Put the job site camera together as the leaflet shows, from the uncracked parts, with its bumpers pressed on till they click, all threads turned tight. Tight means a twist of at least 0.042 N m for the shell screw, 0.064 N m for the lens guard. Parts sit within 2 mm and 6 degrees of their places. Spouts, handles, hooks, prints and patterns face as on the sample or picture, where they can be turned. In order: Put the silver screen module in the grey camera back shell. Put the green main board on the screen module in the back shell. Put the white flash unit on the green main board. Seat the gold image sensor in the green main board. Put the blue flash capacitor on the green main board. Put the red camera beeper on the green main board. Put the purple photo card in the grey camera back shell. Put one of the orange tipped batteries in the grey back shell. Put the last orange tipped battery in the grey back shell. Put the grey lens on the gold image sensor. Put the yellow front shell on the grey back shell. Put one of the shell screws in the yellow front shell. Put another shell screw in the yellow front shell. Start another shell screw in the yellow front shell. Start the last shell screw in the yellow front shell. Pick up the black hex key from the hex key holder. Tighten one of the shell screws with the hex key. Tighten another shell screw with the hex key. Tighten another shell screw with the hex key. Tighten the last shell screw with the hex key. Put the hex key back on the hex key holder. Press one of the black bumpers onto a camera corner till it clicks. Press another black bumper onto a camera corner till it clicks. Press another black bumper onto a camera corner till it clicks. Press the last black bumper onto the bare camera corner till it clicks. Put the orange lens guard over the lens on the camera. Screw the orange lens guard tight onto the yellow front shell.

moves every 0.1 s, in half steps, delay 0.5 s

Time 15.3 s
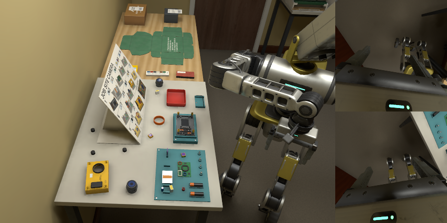C542 R603683399500600500413500550110e553639447 L692669396500600500413500550110e749624443

B511499418
B511499417
B511499418
B510499419
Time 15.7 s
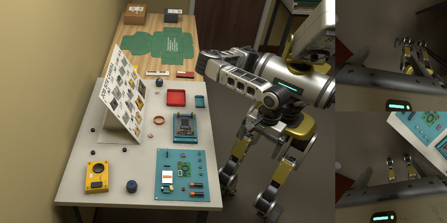C542 R581683407500600500426500568110e543639464 L667669384500600500426500568110e734624418

B510499420
B510499422
B510500426
B510500430
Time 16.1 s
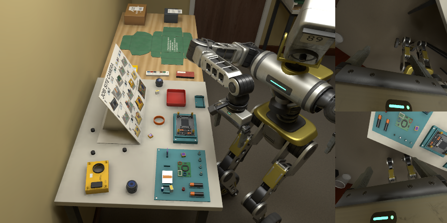C542 R559683421500600500446500584110e536639486 L636669378500600500446500584110e710624394

B509500434
B508499438
B507499444
B507500451
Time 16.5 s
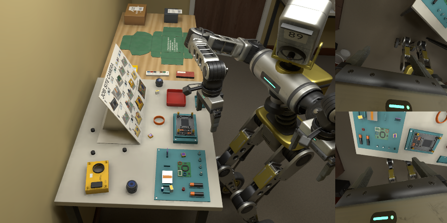C542 R542683440500600500467500595110e535639509 L607669379500600500467500595110e681624377

B506500457
B505500464
B503500471
R501500499 B502500479
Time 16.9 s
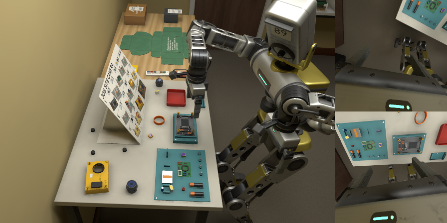C542 R531683458500600500487500599110e539639527 L583669385500600500487500599110e655624368

L501500499 B502500487
R500500497 L501500499
L501500499
hold
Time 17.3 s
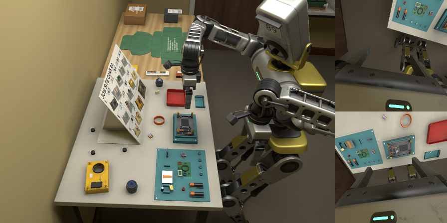C542 R527683469500600500498500600110e543639539 L570669391500600500498500600110e637624366

hold
hold
L508520469500524500460
L518540439500550500460
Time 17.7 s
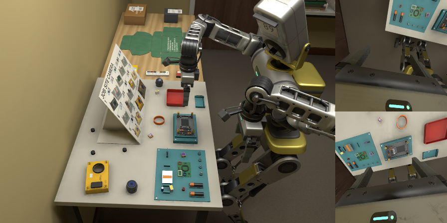C542 R526683473500600500502500600110e545639542 L565669394500600500502500600110e631624366

L522552423500568500461e536568480
L523554419500576500500e544550495
L523552419499576499500
L517552428499566499500
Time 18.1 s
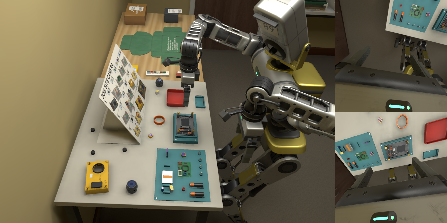C542 R526683473500600500502500600110e545639542 L566669393500600500504500600105e631624366

L485550472500546500500
L448546519503528503500
L426548545503524503500
L420550551504526504500
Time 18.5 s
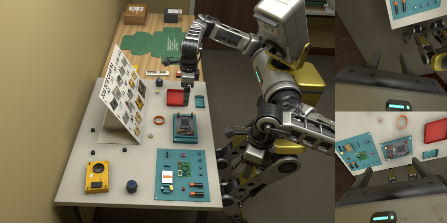C542 R526683473500600500502500600110e545639542 L570680376500600501553499585050e639638361

L420552553506526506500
L420552553507528504500
L420552553509530503500
L419552555507530504500
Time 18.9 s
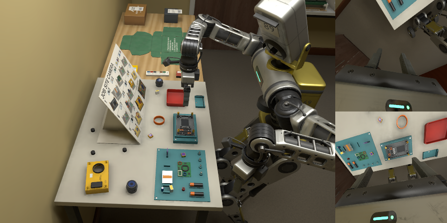C542 R526683473500600500502500600110e545639542 L564691373499600502577499564050e637643359

L419552555507530504500
L420552553509532503500
L420552553509530503500
L422552555509528503500
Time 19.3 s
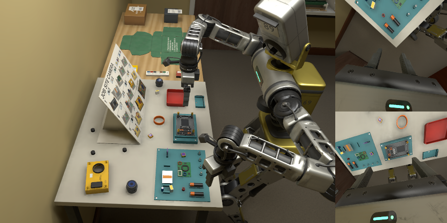C542 R526683473500600500502500600110e545639542 L547702385498600507589498546050e616654353

L423554553507528501500e421548544
L429558548507526501500
L445560536506520503500
L464558523504514501500
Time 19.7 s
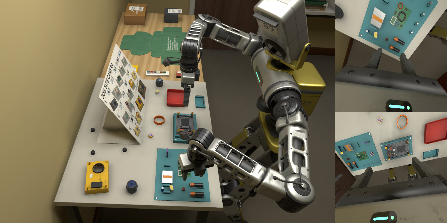C542 R526683473500600500502500600110e545639542 L529713397499599514597498524050e595671355

L482536510
hold
hold
hold
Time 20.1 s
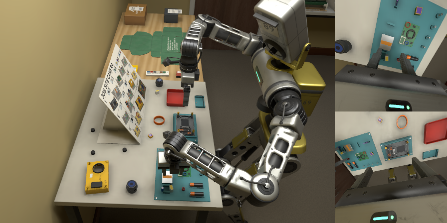C542 R526683473500600500502500600110e545639542 L513726408502598520600497504050e577683364

hold
hold
L500506506500500503500
L502514510501500504500
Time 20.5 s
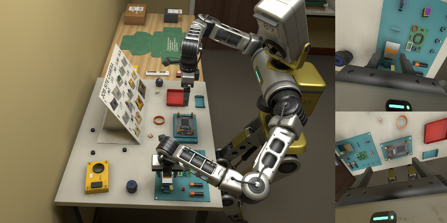C542 R526683473500600500502500600110e545639542 L510732410502598521600498500050e573687368

L502522507
L500524503501500501500
L501516501
L500506500
hold
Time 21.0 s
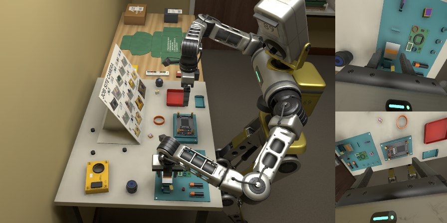C542 R526683473500600500502500600110e545639542 L510733411501598521600499500050e574687368

L500500500
L500500500500500500485
hold
hold
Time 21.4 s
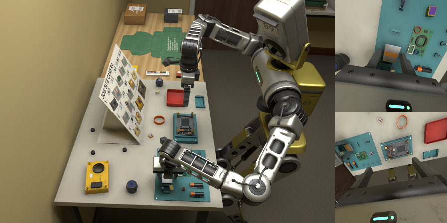C542 R526683473500600500502500600110e545639542 L510737412500598522600500500050e575689368

hold
R501502504 L500498500
R503508528 L500488500500500500495
R506516556 L501474504
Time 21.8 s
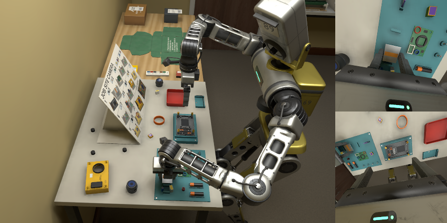C542 R526683473500600500502500600110e545639542 L510737412500598522600500500039e575689368

R512522582 L506456523497500500500
R515526596 L511444544
R514528600 L518454570494502500500
R514528600 L525474592492502500500
R514528600 L528490600492500500500
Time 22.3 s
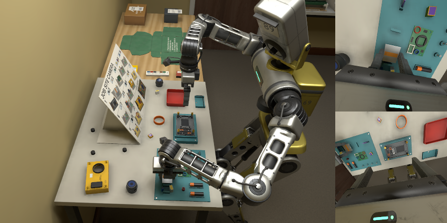C542 R526684475500600500502500600110e545639545 L510736412500598522600500500039e575688368

R516528602e548522588 L528496603493500499500
R516528602e556518585 L527498601493500499500
R514526600 L527496601492502500500e448500559
R514528600 L530498601492502500500e446482559
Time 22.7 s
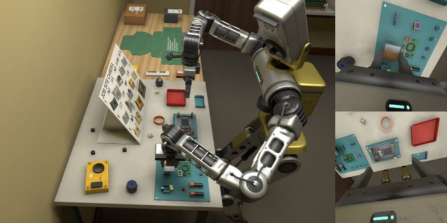C542 R529689495500600500502500600110e548644564 L512726421500598519600500499039e571687370

R514530600 L528498600492500500500e444472566
R514532600 L527498601493500499500e449478576
R514536595 L527498601493502499500e452474581
R511546575 L527508599493502499500e460482587
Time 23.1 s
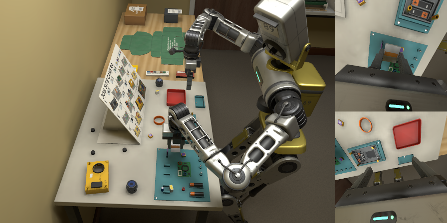C542 R532696517500600500502500600110e559649584 L518724443500599513600500499039e561690381

R508550552 L525520592494500500500
R503532525 L519536566496500501500
R502510507 L512544539497500500500
R499500499501498501500 L504528515
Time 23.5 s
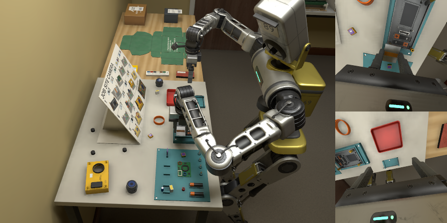C542 R536702539500600500502500600110e575654600 L525724465500600506600500499039e549686396

L501512504
R500500500
hold
hold
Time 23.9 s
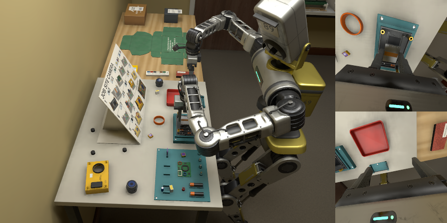C542 R538711552500600500502500600110e585659606 L530728484500600501600500498039e543685413

L499502501
L499502504
L499506504
L499510501
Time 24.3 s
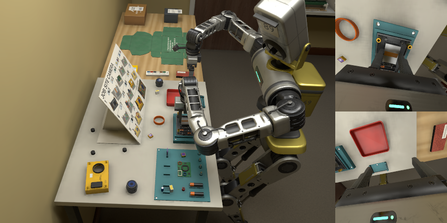C542 R537711552499600500501500600110e585659606 L531732486500600501600500498039e543687415

L500510500
hold
hold
hold
L500504500499498501510
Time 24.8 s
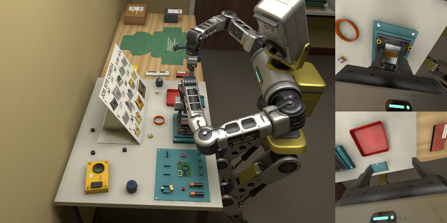C542 R538711552499600500501500600110e585659606 L530732487500600501600500498039e543687416

L500504500499498501505
L500504500499500499500
hold
L499492499
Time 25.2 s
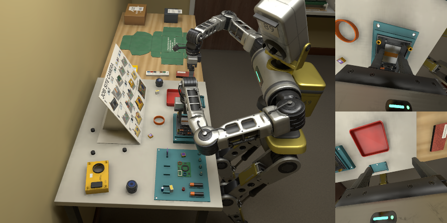C542 R538711552499600500501500600110e585659606 L530733487500600501600500498039e543687416

L499480499
L500464489
L500452469e497472469
L498456442e499456443
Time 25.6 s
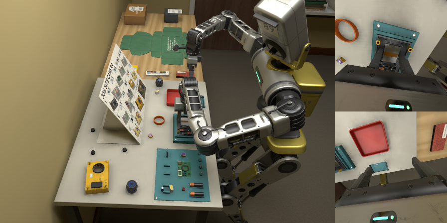C542 R538711552499600500501500600110e585659606 L531733487500600500600500499044e543688416

L496474418e512464419
L499492404
L497500400
L497504400
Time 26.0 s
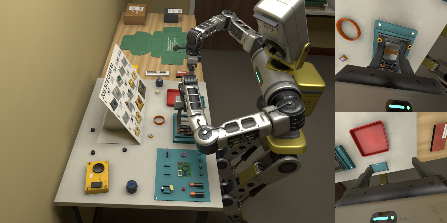C542 R537711552499600500501500600110e585659606 L530729486500600500600500498044e543686416

L496506401
L497508402
L497508402
L496510401
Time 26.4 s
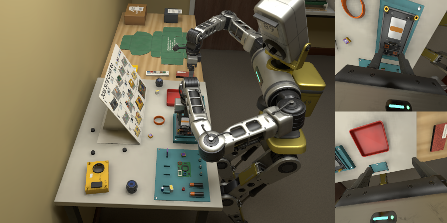C542 R537711552499600500501500600110e585659606 L530723470500600500600500499044e545679400

L497518402
L497532419
L498544445
L498538470
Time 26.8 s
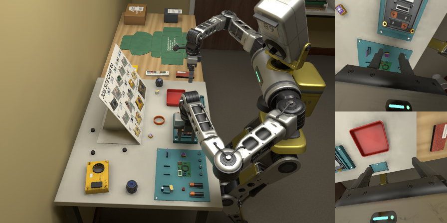C542 R537711552499600500501500600110e585659606 L529724448500600501600500498044e556679381

L500520489
hold
hold
hold
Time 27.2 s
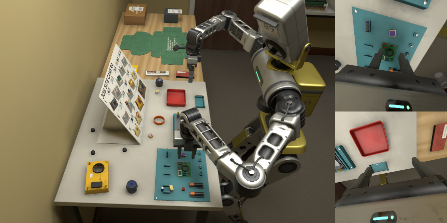C542 R538711551499600500501500600110e585659606 L528728428500600501600500498044e569677368

hold
L500508503499500501497
L500516503499498501500
L500522503500498500500
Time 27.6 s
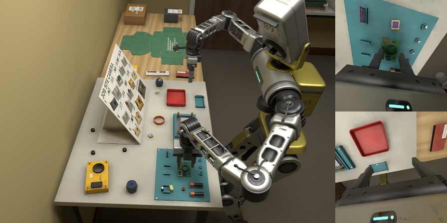C542 R537711552499600500501500600110e585659606 L528734424500600500600500498044e572678366

L500522500e499500501
L500516500
hold
hold
hold
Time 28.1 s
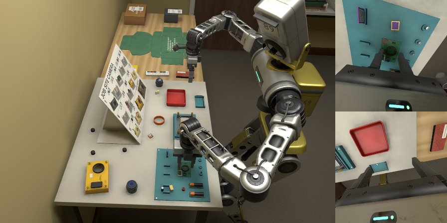C542 R538711552499600500501500600110e585659606 L528735424500600500600500499041e572679366

L500500500500500500460
hold
hold
hold
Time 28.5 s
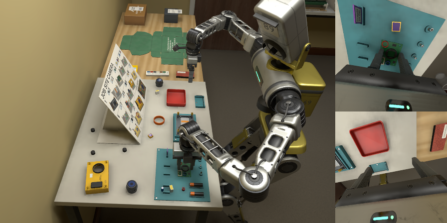C542 R537711552499600500501500600110e585659606 L528738424500600500600500499041e572679367

L500494500
L500482500
L500460506
L500436517
L502430541
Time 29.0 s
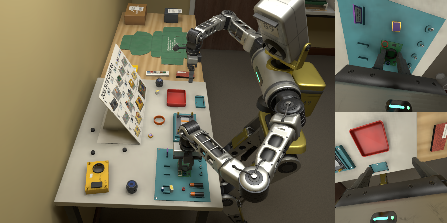C542 R537711552499600500501500600110e585659606 L528738424500600500600500499031e572679367

L502442569
L504462590
L506480600
L504490605
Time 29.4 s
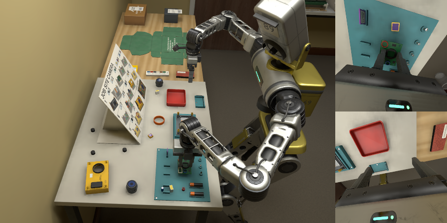C542 R537711552499600500501500600110e585659606 L528732425500600500600500499031e571678367

L504494607500502500500e439502583
L506496606e445496588
L506496606
L504498605
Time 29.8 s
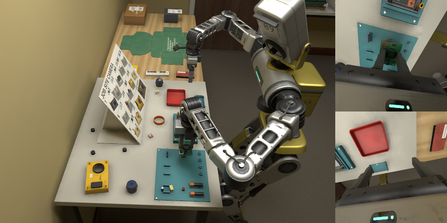C542 R537711552500600500501500600110e585659606 L529721441500600500600500499031e561676374

L504502605
L504514590
L504528565
L502526538
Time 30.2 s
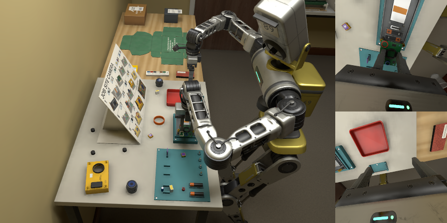C542 R537711552500600500501500600110e585659606 L530720464500600499600500498031e548677393

L500514514
hold
hold
hold
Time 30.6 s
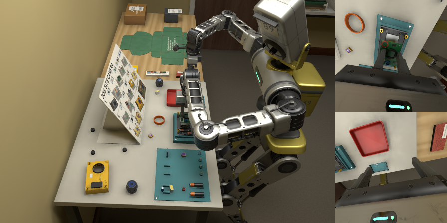C542 R537711552499600500501500600110e585659606 L531722485500600499600500498031e541678413

L500508500
L500518500
L500522500
L499520499
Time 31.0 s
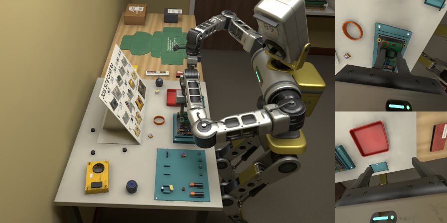C542 R537711552499600500501500600110e585659606 L531725488500600499600500498031e541680418

L499520499
L500520500
L500512500
L500504500
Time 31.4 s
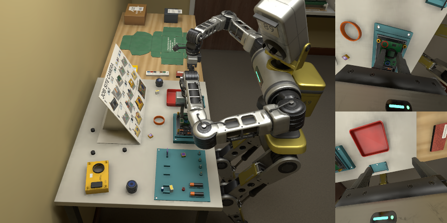C542 R537711552499600500501500600110e585659606 L532727488500600500600500498031e541681417

hold
hold
L500502500500500500510
L500502500500500500505
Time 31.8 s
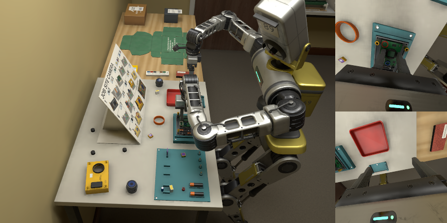C542 R538711552499600500501500600110e585659606 L531731488500600500600500498031e542683417

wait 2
L500494500
L500482500
L496466487500506500500
L492456462500516500500
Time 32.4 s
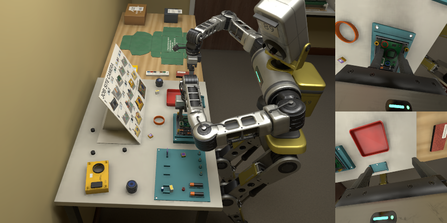C542 R538711552499600500501500600110e585659606 L531731488500600500600500498039e542683417

L488462432500526500500
L482478413500534500500
L480494400500538500500
L480500397500540500500
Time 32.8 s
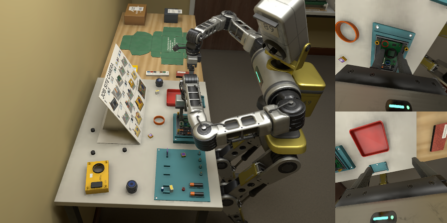C542 R537711552500600500501500600110e585659606 L531730488500600499600500498036e541682417

L480504397500542500500
L480504397500544500500e544486420
L480504397499546499500e547484426
L480504400500546500500e550484431
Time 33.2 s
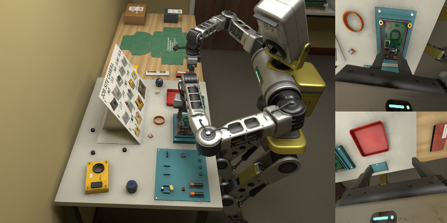C542 R537711552499600500501500600110e585659606 L529722475500600500598500480036e543678405

L480504400500546500500
L480504397500546500500
L479504396500544500500
L480504397500544500500
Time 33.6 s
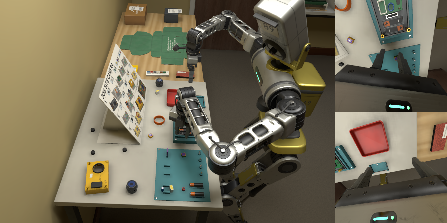C542 R537711552499600500501500600110e585659606 L524723452499600500587501451036e552676386

L480506400499542501500
L480512400499540501500
L482524413499534501500
L486538437500526500500
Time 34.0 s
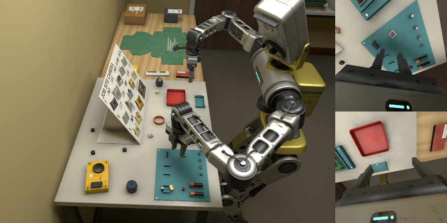C542 R538711552500600500501500600110e585659606 L520724430500600501565501424036e563673372

L494536463499516499500
L498516484
hold
L500500500
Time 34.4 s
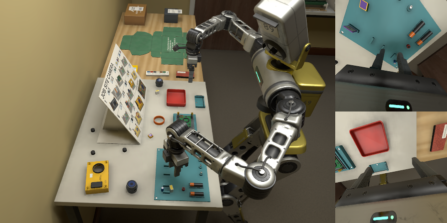C542 R538711552499600500501500600110e585659606 L515725408500600501539501408036e573672364

hold
L500506500500500500494
L501514501500502500500
L501522501
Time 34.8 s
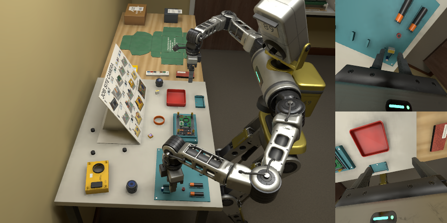C542 R537711552499600500501500600110e585659606 L514731398500600500527500404036e576673362

L501526501
L500522500
hold
hold
